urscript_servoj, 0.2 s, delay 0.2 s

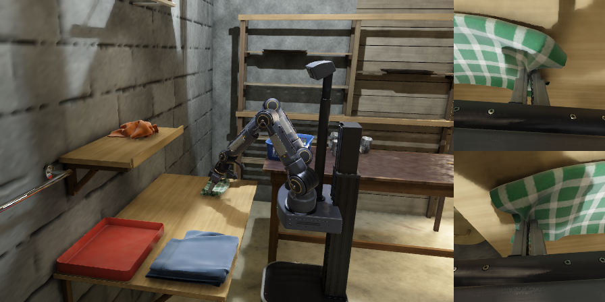R joints -18 35 -9 108 -55 25 62, 528 -152 31, 42 -5 -91, 11 99 0, 2. L joints -40 47 -25 99 -19 21 30, 547 40 31, 42 -5 -91, 12 99 0, 5. Torso joints 413. Base. Camera 177 1826 770, 15 -95 -27, -99 -16 2
servoj([-0.3186, 0.6152, -0.1574, 1.8916, -0.9614, 0.4430, 1.0863]) # right
rq_move(249) # right
servoj([-0.6998, 0.8145, -0.4391, 1.7312, -0.3295, 0.3680, 0.5310]) # left
rq_move(244) # left
set_torso([0.413])
set_base([0.000, 0.000, 0.0000])

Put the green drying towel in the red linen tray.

servoj([-0.3077, 0.5984, -0.1412, 1.8860, -0.9417, 0.4641, 1.0585]) # right
rq_move(244) # right
servoj([-0.7030, 0.7991, -0.4372, 1.7263, -0.3292, 0.3884, 0.5266]) # left
rq_move(245) # left
set_base([0.000, 0.000, 0.0002])
